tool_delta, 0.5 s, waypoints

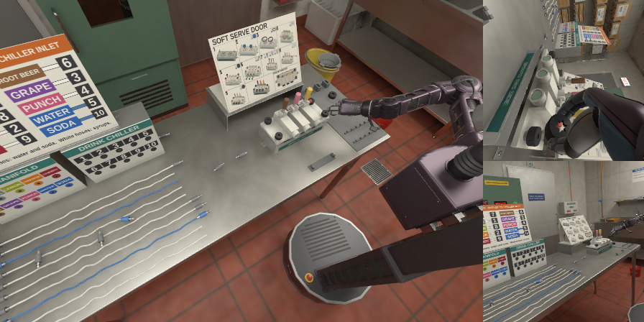R 425 725 694, -26 72 65, -96 -22 -14, 34, tips 12 15 104, 20 61 105, 6 62 105, -9 35 47, -18 35 43. Base. Camera 1703, 3 86 52, 100 -4 0

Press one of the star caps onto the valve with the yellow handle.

R535534475478452463485t505534488i498483495m499481493r500500500l500500500
